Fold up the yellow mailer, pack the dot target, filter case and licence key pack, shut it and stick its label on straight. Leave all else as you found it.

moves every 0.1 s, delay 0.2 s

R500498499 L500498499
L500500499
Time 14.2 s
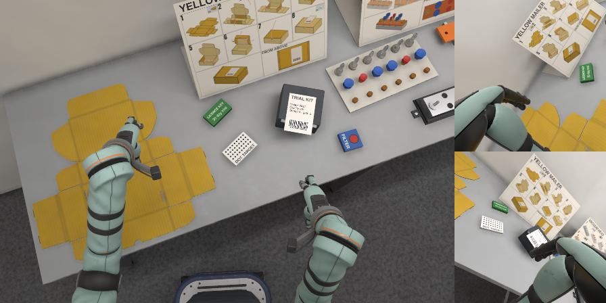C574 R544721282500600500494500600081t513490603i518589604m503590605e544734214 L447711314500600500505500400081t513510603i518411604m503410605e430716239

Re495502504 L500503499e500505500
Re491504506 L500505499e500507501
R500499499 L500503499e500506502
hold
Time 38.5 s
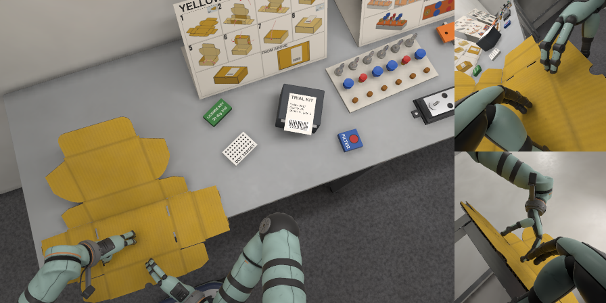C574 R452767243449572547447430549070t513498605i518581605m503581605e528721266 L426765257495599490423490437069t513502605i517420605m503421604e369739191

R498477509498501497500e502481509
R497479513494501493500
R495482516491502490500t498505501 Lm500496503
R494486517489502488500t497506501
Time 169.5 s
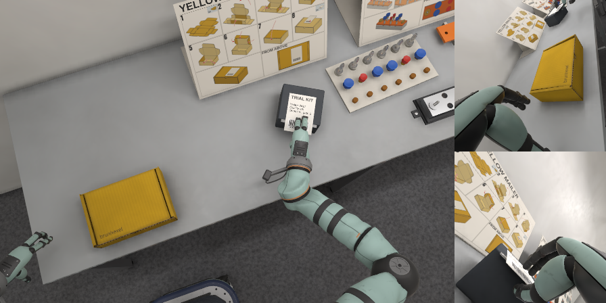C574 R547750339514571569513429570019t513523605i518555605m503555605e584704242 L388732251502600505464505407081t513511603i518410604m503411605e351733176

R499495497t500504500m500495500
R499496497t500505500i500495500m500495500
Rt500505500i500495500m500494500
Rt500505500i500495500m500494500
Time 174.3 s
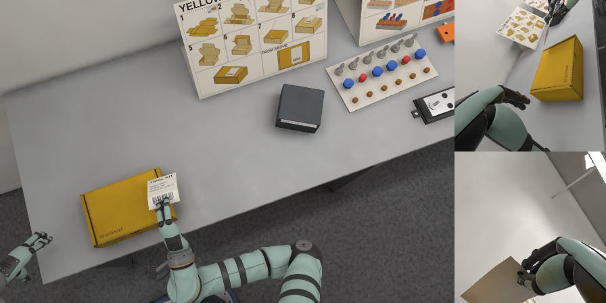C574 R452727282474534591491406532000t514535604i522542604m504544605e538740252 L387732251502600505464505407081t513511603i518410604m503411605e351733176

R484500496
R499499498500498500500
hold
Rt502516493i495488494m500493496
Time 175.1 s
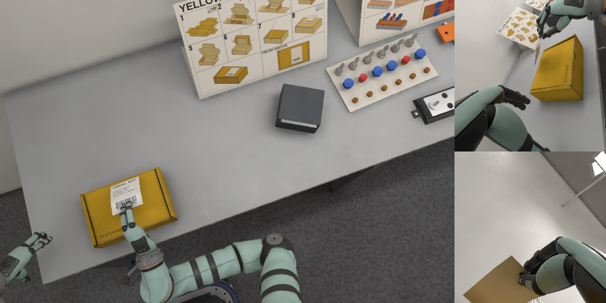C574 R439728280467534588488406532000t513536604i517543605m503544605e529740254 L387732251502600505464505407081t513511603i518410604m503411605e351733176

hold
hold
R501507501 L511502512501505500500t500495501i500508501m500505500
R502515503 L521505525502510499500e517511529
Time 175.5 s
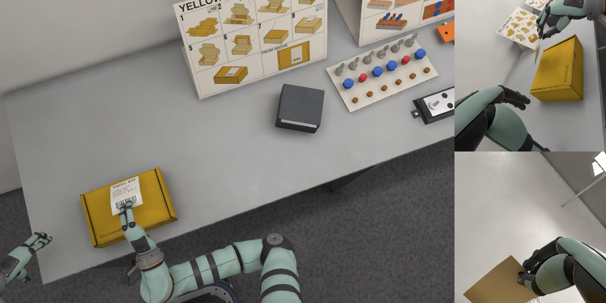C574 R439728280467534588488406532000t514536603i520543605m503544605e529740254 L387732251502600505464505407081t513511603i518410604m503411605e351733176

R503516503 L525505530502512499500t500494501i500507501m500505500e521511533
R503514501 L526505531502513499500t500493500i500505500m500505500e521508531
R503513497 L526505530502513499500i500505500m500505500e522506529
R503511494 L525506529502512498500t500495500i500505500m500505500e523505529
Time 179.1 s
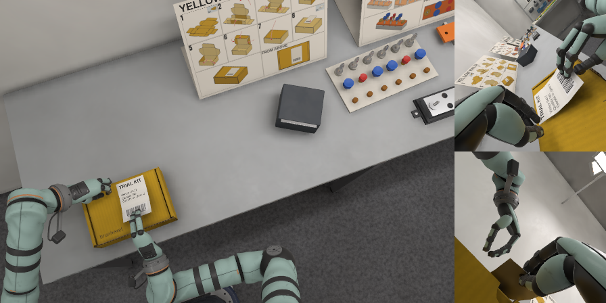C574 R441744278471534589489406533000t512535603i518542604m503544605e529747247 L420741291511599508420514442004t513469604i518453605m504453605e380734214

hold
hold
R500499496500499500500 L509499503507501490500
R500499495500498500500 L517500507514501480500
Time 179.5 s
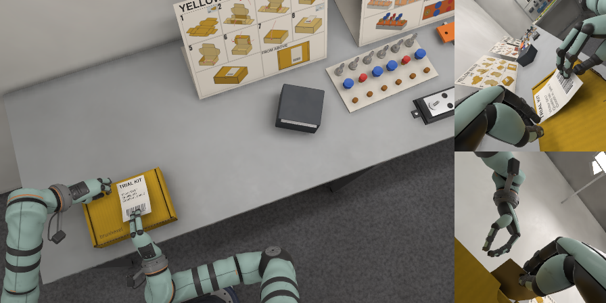C574 R441744278472534590489406533000t512535603i518542604m503544605e529747247 L420741291511599508420514442004t513469604i518453605m504453605e380734214

R500499495500498500500 L518503506515500480500e519523485
R500498496t504516494 L518505505512499485500e513516487
L519506504507500491500e506509493
L518507502504500496500e502504497
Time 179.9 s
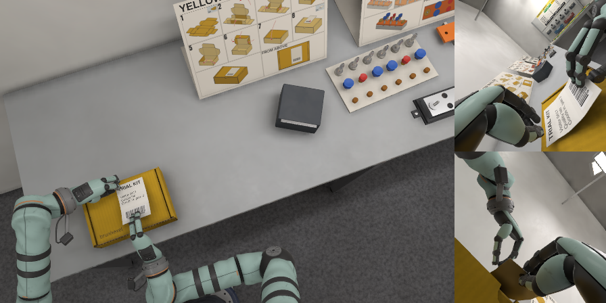C574 R440744276470535589489406533000t512535604i518542604m503544605e529747246 L428742295537589526428546448004t513469604i518453605m504453605e387743208

R500499500 L514509500e500502497
R500499500 L509510499500500499500e499501497
R500499500 L504510498e498501498
L501507497e497501497
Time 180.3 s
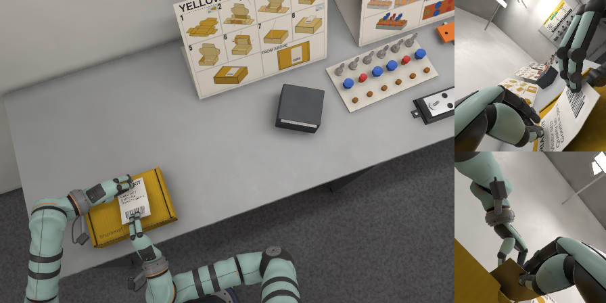C574 R440744276470535589489406533000t512535604i518543604m503544605e529747247 L434747296541587529429550450004t513469604i518453605m504453605e387744206

R500498500 L500504498e498500498
hold
R500499500 Lt500505502
Lt500507502
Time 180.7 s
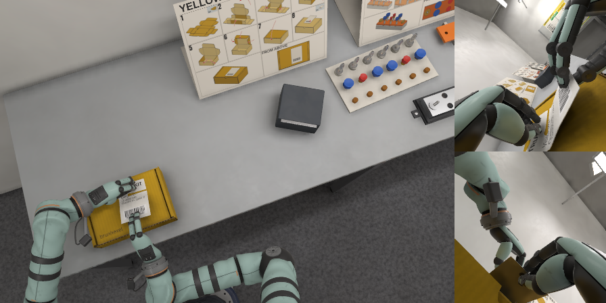C574 R440744276470535589489406533000t512535604i518543604m503543605e529747247 L434748295541586529430550450000t512464603i518453605m504453605e386744205

R501499500500499500500 Lt500508503
R502499501500498500500 Lt501509503
R503499501500497500500
R504499501500496500500 Lt501510503
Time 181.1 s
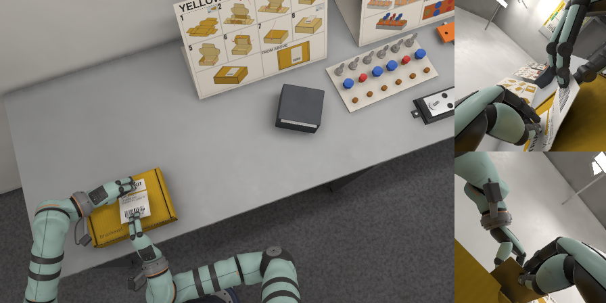C574 R440744276468535588488406532000t513535604i518543604m503543605e530746247 L434748295541586529430550450000t512464603i518453605m504453605e386744205

R504499502500496500500 Lt501511503
Lt500512503
Lt500513503
Lt500514503
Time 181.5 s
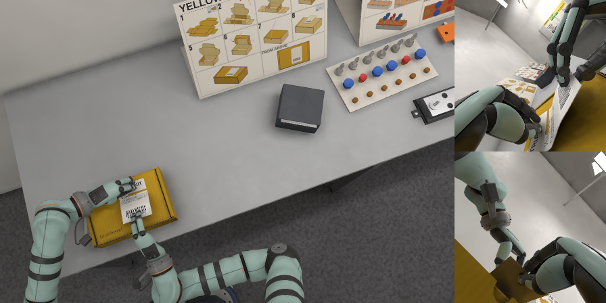C574 R441744277464535587486406532000t513535604i518543604m503543605e533744249 L434748295541586529430550450000t513465604i518453605m504453605e386744205

hold
Rt502512495i499491496m500495498 Lt500515503
R500498501495500498500t501504499i500497499m500498500e500497504 Lt500516503
R500497501490500496500t500499500i500501500m500501500
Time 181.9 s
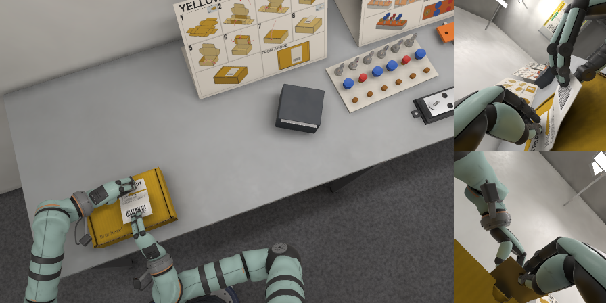C574 R441744277464535587486406532000t513535604i518543604m503543605e533744249 L435748295541586529430551450000t513465604i518453605m504453605e386744205

R500496501489500495500t500499500i500501500m500501500 Lt501517503
R500496501489500495500t500498500i500502500m500502500 Lt501517503
R499496501488500495500t500498500i500503500m500503500 Lt501518503
R499496500488500495500t499494500i500506500m500507500
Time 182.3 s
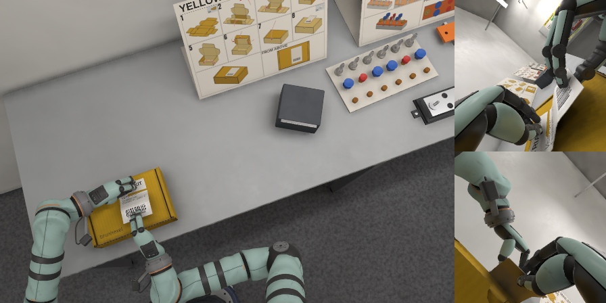C574 R441743277467550580480414546000t513533604i518545605m503545605e533744250 L435748296541586529430551450001t513466604i518453605m504453605e386744206

R500496500489500495500t500489500i500509501m500510500e497499502 Lt500519503
R500496501489500495500t500488500e496498503
R499496501488500495500t499489500e495500500 Lt500519503
R500496500489500496500i500502500e494502499 Lt500520503
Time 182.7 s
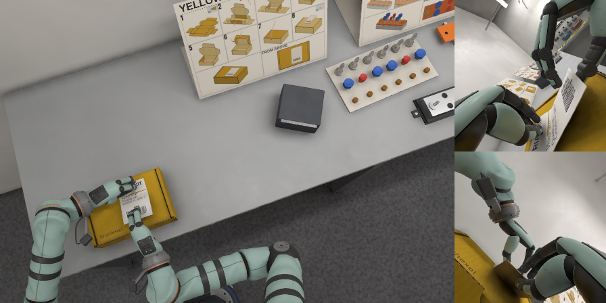C574 R441743278471566569474425561016t514525604i518553605m503554605e532744250 L435748296541586529430551450002t513467604i518453605m504453605e386744206

R500497498494500498500
R500498498498500499500i500501500
Rt499499500
Rt500503500 Lt498519503
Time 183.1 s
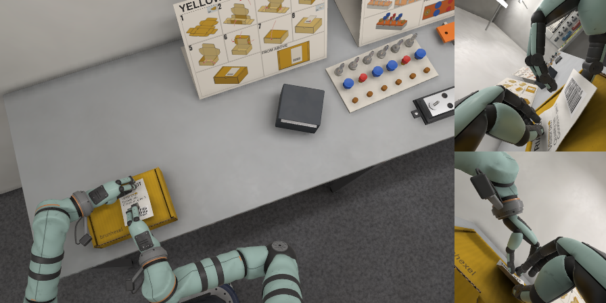C574 R441743277474574562471433569024t513519604i518555605m503556605e530744250 L435748296541586529430551450003t514468604i518453605m504453605e386744206

Rt500504500
Rt500504500 Lt498520503
hold
R500499501
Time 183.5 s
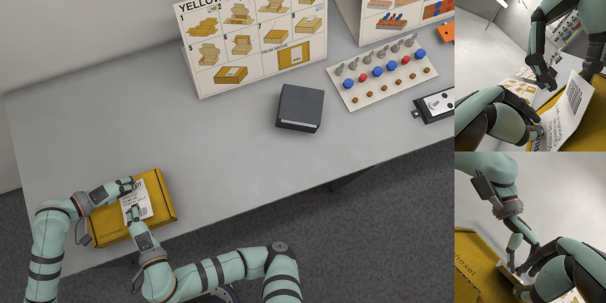C574 R441743277474574562471433569021t513521604i518555605m503556605e530744250 L435748295541586529430551450003t514468604i518453605m504453605e386744206

Rt500501500 Lt498519502
hold
hold
R500497498488501495500
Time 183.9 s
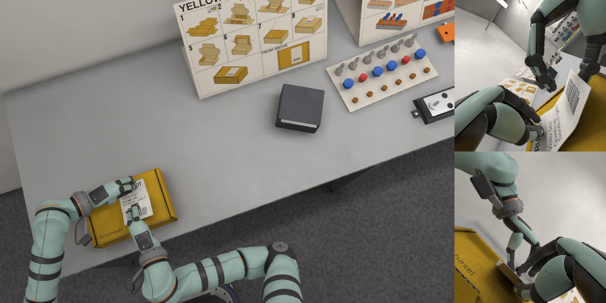C574 R441743278474574562471433569020t512523604i518555605m503556605e530744250 L435748295541586529430551450003t514468604i518453605m504453605e386744206

R501497495477500490500e480510489 Lt497518503
R504498488483499492500e486510488
R509500480494500497500e498510485
R515506468502500501500e512512482
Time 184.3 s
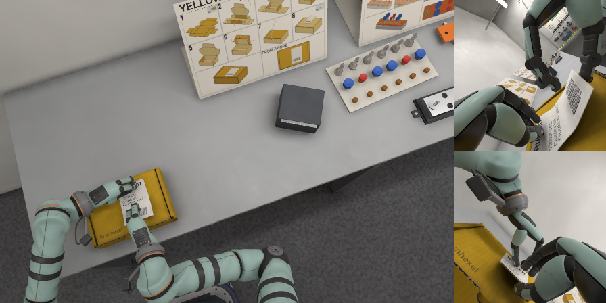C574 R442743274482588543465453581020t513523604i518555605m503556605e525748246 L435748295541586529430551450003t514468604i518453605m504453605e386744206

R518511462506499503500e521511482
R513517472505499502500e521506488
R506521487503500501500e516500495 Lt497518502
R502524496e512498499
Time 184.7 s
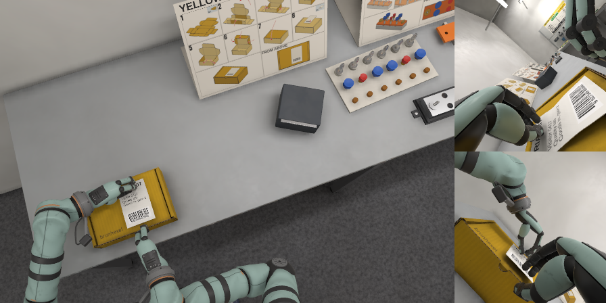C574 R448748261479585548466448578020t513523604i518555605m503556605e532752239 L435748295541586529430551450003t513468604i518453605m504453605e386744206

R500524501
R498515506 L499503500
R496505509 L500502499t497517503
L502502493
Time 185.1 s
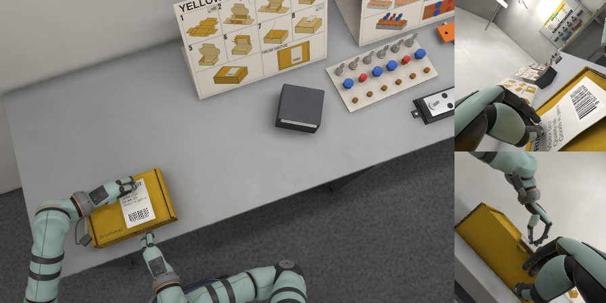C574 R449757261479585549466447578020t513523604i518555605m503556605e536751239 L435748295541586529430551450004t513469604i518453605m504453605e386744206

R499498501 L504503486
L507503478
L509504472t503515502
Rm501502500 L511504470t505514502
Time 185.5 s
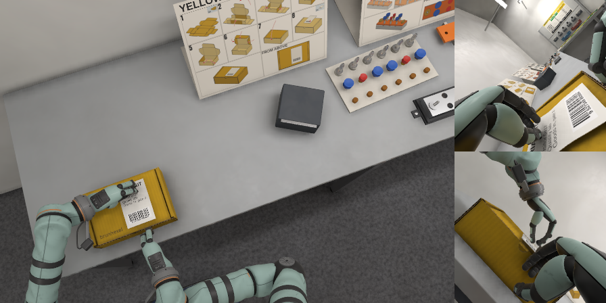C574 R448757263479585549466447578019t513523604i518555605m503555605e536750240 L437747290541586529430550450005t507470604i518453605m504453605e385747202

L512505470t507514503
L510504474t508513503
L508503480t508512503
Rm500501501 L504501489t508511502e504505492
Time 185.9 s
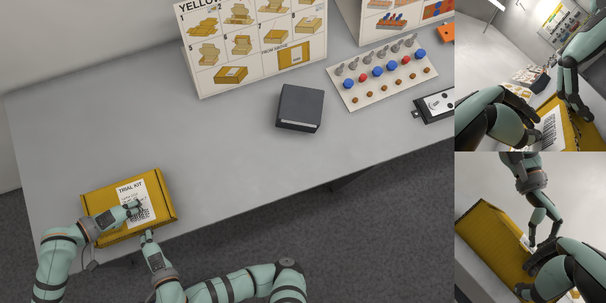C574 R448757263479585549466447578020t513523604i518555605m504555605e536750240 L441748278541586530430550450006t509471604i518453605m504453605e384751193

R501498498 L501496495t508511502
R503495492m500502501 L499490498t506509501
R505493486m500501500 L497486499t503505501
R504494489m499500500 L498489499t498495499
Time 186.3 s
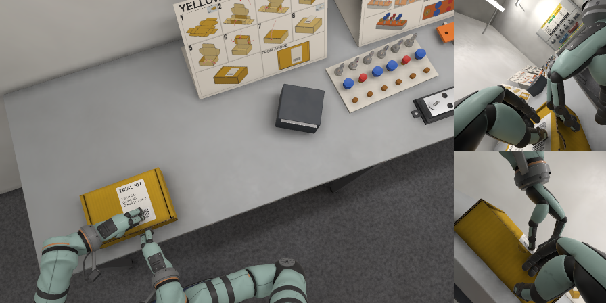C574 R448756262479585548466447578020t513523604i518555605m504556606e536751239 L441746276541587529429550450014t517479606i518453605m504453605e384752192

Lt496490498
R500499499m500499500 Lt496490498
L500499499
hold
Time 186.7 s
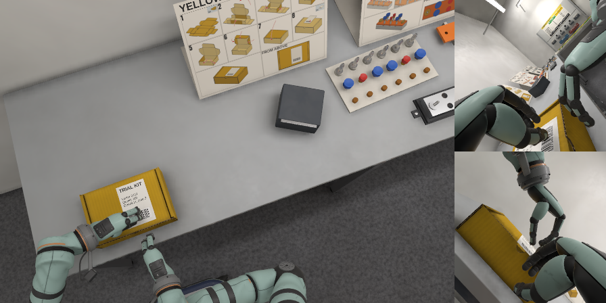C574 R449755259479585549466447578020t513523604i518555605m503556606e536752237 L441744275541587529429550450007t514472605i518453605m504453605e383751193

hold
R501499498
hold
hold
hold
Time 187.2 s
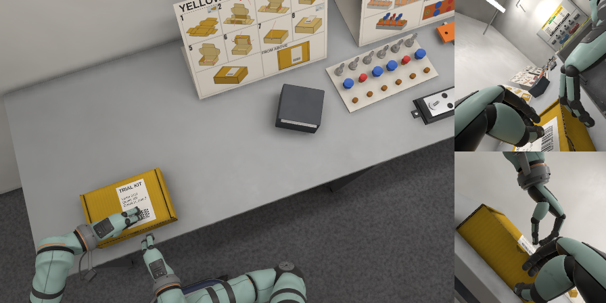C574 R449755259479585549466447578020t513523604i518555605m504556606e536752237 L441744275541587529429550450004t513469604i518453605m504453605e383751193

R503484503499498499500t500494500i500506500m500505500e500495509 L488493501498499503500t499506500i500493500m500493500
R507470507497495498500t500489500i500511500m500511500e501492514 L477487502496498506500t499512500i500488500m500488500
R510470512496494498500t500484500i500516500m500516500e506490514 L474484502495498507500t500517500i500483500m500483500
R513474516496495498500t500482500i500518500m500518500e510487515 L474484503494498507500t500518500i500482500m500482500
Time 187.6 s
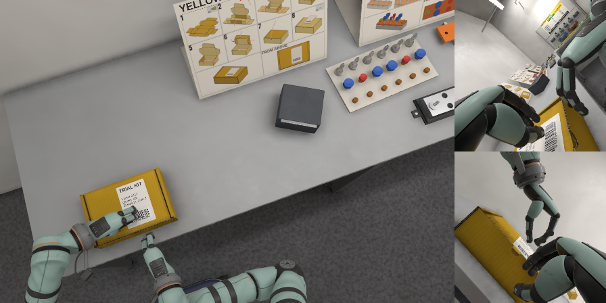C574 R451749260478586546463449578029t512519604i518560606m504560606e537750240 L436741276536589527428545447014t513474604i518447605m504447605e379748195

R517477521496495497500t500481500i500518500m500518500e517484514 L474484503494498507500t500519500i500481500m500482500
R520479524496495497500t500482499i500515500m500518500e508512478 L474485502494498508500t500519500i500482500m500482500
R526482531496495498500t500487498i500510499m500513499e506522464 L474485502494497508500t500519499i500485500m500482500
R533486538497495498500i500507498e522500490 L473485502495497507500t500515498i500486498m500485500
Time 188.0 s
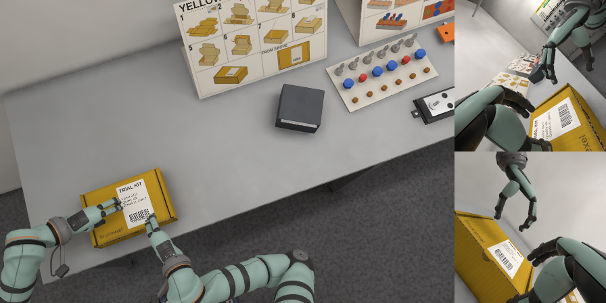C574 R458739270478590537454457577073t512497605i518582606m504582606e541749240 L423735278525595519425532441058t512496605i518425606m504425605e368738200

R537489543498495498500i500504499e539477512 L473485503495498507500i500491499
R537491544497496498500m500501500 L476486503495498507500t500504499
R524493528498498499500 L486490501497499504500
R509496508
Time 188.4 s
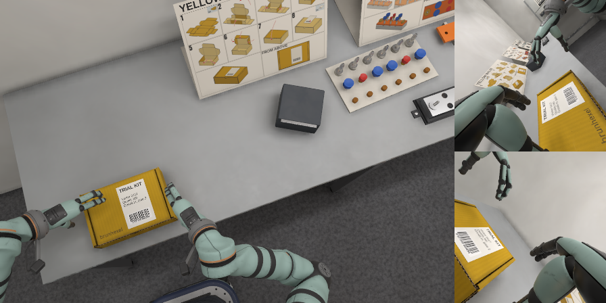C574 R473734288478593531446462576081t512490603i518590604m504589605e555743240 L411729279514598513425519437081t512510603i518411604m504411605e361727203

hold
hold
hold
hold
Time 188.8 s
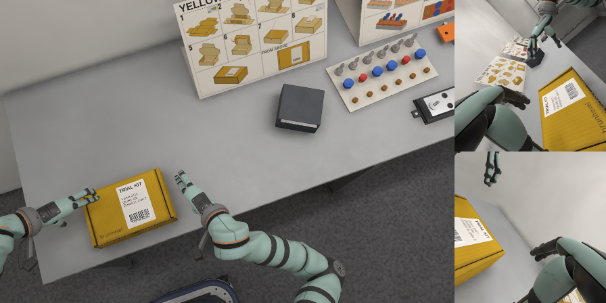C574 R475734290478593530446463576081t512490603i518589604m504590605e558741241 L410729279513598512425518436081t512511603i518411604m504411605e360726203

L501499500
L501499500
L501499499
hold
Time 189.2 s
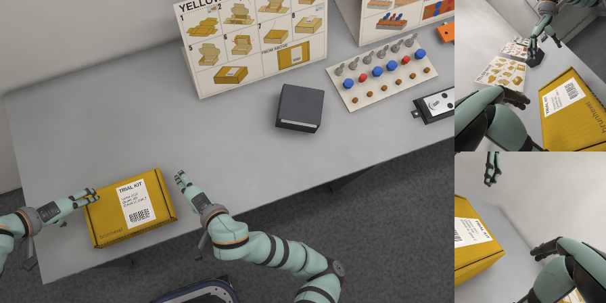C574 R475734290478593530446463576081t512490603i518589604m504590605e557741241 L410729279513598512425518436081t512511603i518411604m504411605e360726203

hold
hold
hold
hold
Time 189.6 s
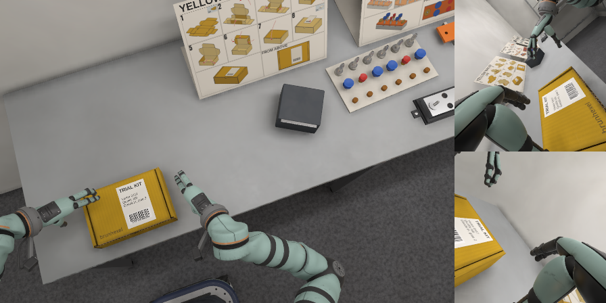C574 R475734290478593530446463576081t512490603i518589604m504590605e558741241 L410729279513598512425518436081t512511603i518411604m504411605e360726203

hold
hold
hold
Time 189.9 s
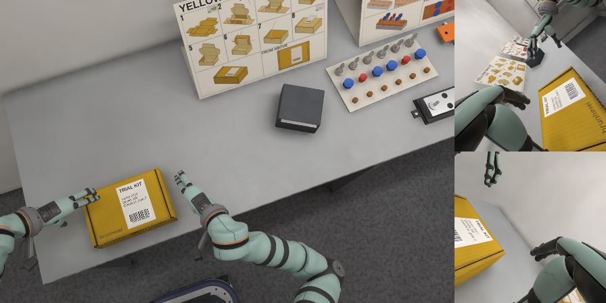C574 R475734290478593530446463576081t512490603i518589604m504590605e557741241 L410729279513598512425518436081t512511603i518411604m504411605e360726203

hold
hold
hold
hold
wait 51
done
